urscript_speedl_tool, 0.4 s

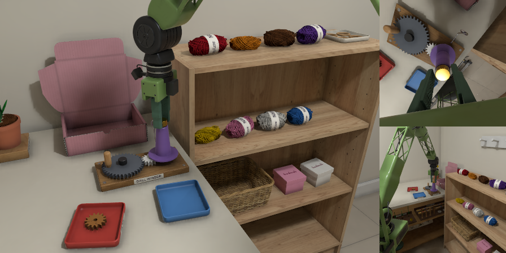R -77 400 812, 0 100 0, 38 0 93, 36. Base. Camera 531, 0 45 89, 100 1 0

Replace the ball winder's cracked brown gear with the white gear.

speedl(in_tool([0.000, 0.000, 0.000, 0.00, 0.00, -0.54]), a=5)
rq_move(167)
set_base([0.000, 0.000, 0.000])
